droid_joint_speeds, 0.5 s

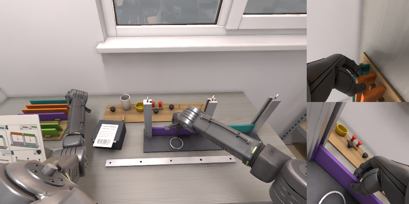R joints 72 -6 -93 64 47 -51 46, 547 188 61, 2 1 -100, 79 61 3, 9, tips 14 27 105, 20 49 105, 7 48 105, -8 36 47, -18 35 43. L joints 19 31 40 68 -24 -55 -20, 386 750 53, -42 60 -68, -82 -57 0, 18, tips 12 -24 104, 20 -54 106, 5 -55 105, -8 -34 55, -18 -33 50. Torso joints 676. Base. Head 32 41. Camera 125 48 603, 63 40 -66, 53 -85 0

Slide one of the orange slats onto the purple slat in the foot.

[0.00, -0.01, 0.00, -0.01, 0.00, 0.00, 0.00, 0.66, 0.000, -0.013, 0.000, 0.000, 0.018, 0.000, -0.002, 0.022, 0.000, 0.000, -0.004, 0.013, 0.000, -0.003, 0.010, 0.00, 0.01, 0.00, -0.02, 0.00, 0.02, 0.00, 0.78, 0.000, 0.000, 0.000, 0.000, 0.000, 0.000, 0.000, 0.000, 0.000, 0.000, 0.000, 0.000, 0.000, 0.000, 0.000, 0.000, 0.000, 0.000, 0.000, 0.00, 0.00]
